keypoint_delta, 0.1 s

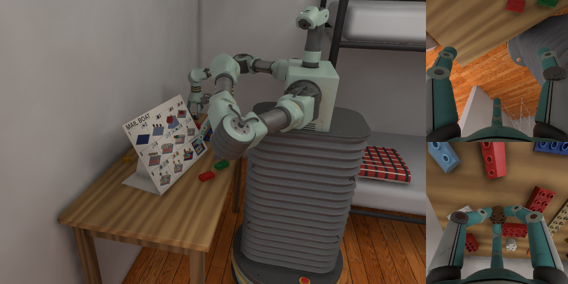R -87 673 1704, 0 100 1, -60 1 -80, 25, tips 0 -18 146, 18 11 146, -19 11 147. L 41 456 951, 0 100 0, 22 0 98, 142, tips 0 82 147, 71 -41 147, -71 -41 147. Base. Camera 714, 1 44 90, 100 -2 0

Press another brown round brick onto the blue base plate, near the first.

R521465467491501488507501512t500522488i473484481m529484481 L500500500500500499500500499 B500500500
